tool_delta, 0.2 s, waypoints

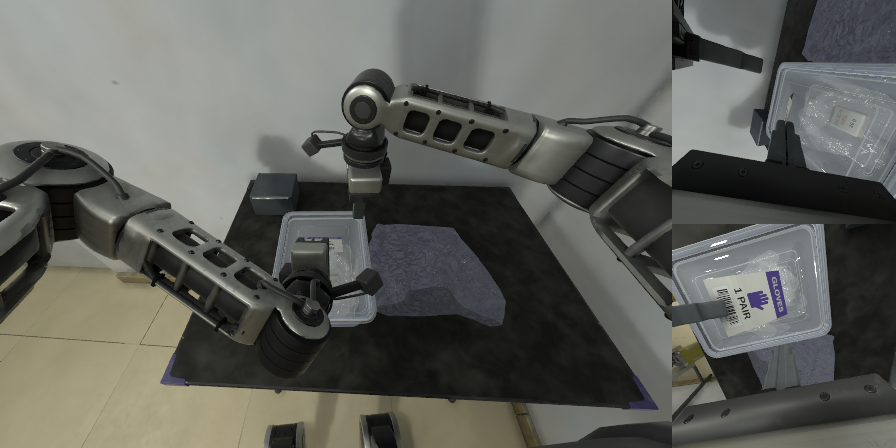R 44 339 339, 0 100 0, -1 0 100, 0. L -27 367 263, 8 51 86, 1 86 -51, 0. Base. Head -5 48. Camera 526, 0 74 67, 100 0 0

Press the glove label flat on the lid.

R532506525500500500501 L500518500494500500500 B500500500
